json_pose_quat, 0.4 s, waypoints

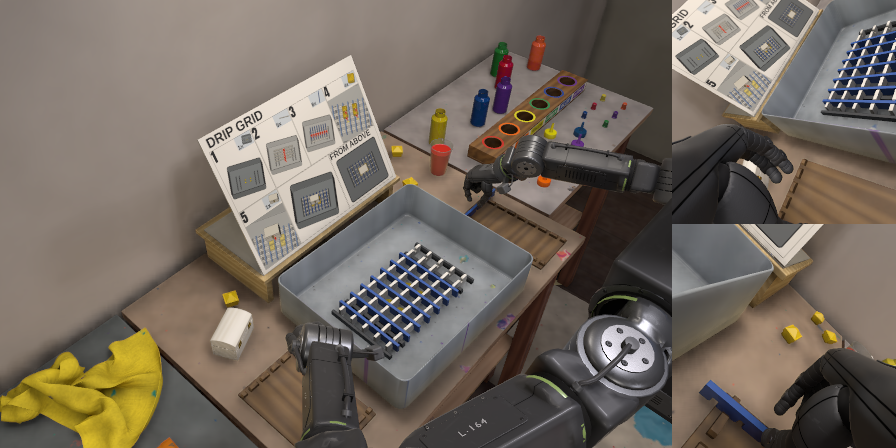R 562 -332 51, 0 0 -100, 100 4 0, 6, tips 12 26 104, 13 53 106, 5 36 63, -9 34 55, -18 33 50. L 449 293 162, 0 0 -100, -87 49 0, 44, tips 12 -11 104, 20 -67 105, 5 -68 105, -8 -34 55, -18 -33 50. Base. Camera 14 691 1060, 50 -51 -70, -71 -70 0
{"right": {"position": [0.562, -0.332, 0.051], "rotation": [0.001, 0.692, 0.722, 0.001], "gripper": 0.006, "thumb": [0.012, 0.026, 0.104], "index": [0.013, 0.053, 0.106], "middle": [0.005, 0.036, 0.063], "ring": [-0.009, 0.034, 0.055], "little": [-0.018, 0.033, 0.050]}, "left": {"position": [0.449, 0.293, 0.162], "rotation": [0.000, -0.503, 0.864, 0.000], "gripper": 0.044, "thumb": [0.012, -0.011, 0.104], "index": [0.020, -0.067, 0.105], "middle": [0.005, -0.068, 0.105], "ring": [-0.008, -0.034, 0.055], "little": [-0.018, -0.033, 0.050]}, "base": [0.000, 0.000, 0.000]}

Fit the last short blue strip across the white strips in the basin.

{"right": {"position": [0.563, -0.331, 0.024], "middle": [0.005, 0.036, 0.062]}, "left": {"thumb": [0.012, -0.011, 0.105]}}
